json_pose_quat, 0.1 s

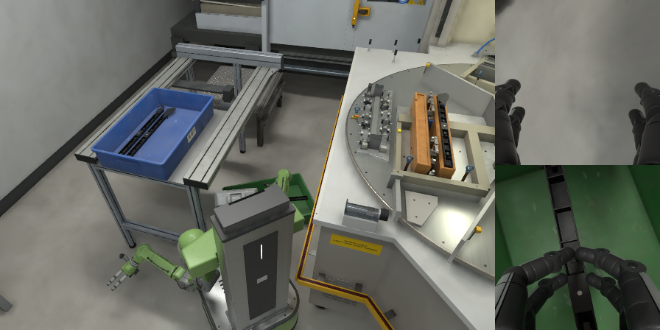R 572 -433 154, 22 37 -90, 86 -51 0, 0, tips 18 -10 143, 18 6 142, -18 18 146, -18 -20 146. L 416 596 181, 6 70 -71, 60 -59 -54, 126, tips 18 74 147, 18 -74 147, -18 -74 147, -18 74 147. Camera -792 308 1918, 67 -30 -68, -44 -90 -4
{"right": {"position": [0.572, -0.433, 0.154], "rotation": [0.111, -0.847, -0.482, -0.192], "gripper": 0.000, "thumb": [0.018, -0.010, 0.143], "index": [0.018, 0.006, 0.142], "middle": [-0.018, 0.018, 0.146], "ring": [-0.018, -0.020, 0.146]}, "left": {"position": [0.416, 0.596, 0.181], "rotation": [0.353, -0.881, -0.280, -0.147], "gripper": 0.126, "thumb": [0.018, 0.074, 0.147], "index": [0.018, -0.074, 0.147], "middle": [-0.018, -0.074, 0.147], "ring": [-0.018, 0.074, 0.147]}}

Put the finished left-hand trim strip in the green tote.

{"right": {"position": [0.572, -0.433, 0.112], "rotation": [0.109, -0.848, -0.482, -0.193], "gripper": 0.001, "index": [0.018, 0.005, 0.142], "middle": [-0.018, 0.004, 0.142], "ring": [-0.018, -0.007, 0.142]}}
